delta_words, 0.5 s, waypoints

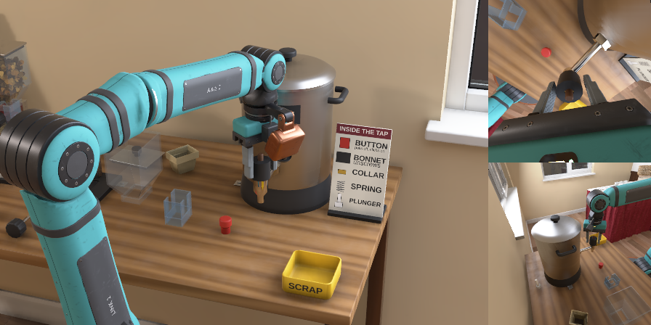R 22 768 1474, 0 100 0, 81 0 58, 52. Base. Camera 1731, -1 46 89, 100 2 0

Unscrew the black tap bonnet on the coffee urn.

R left 1 near 1 ccw 13 close 45
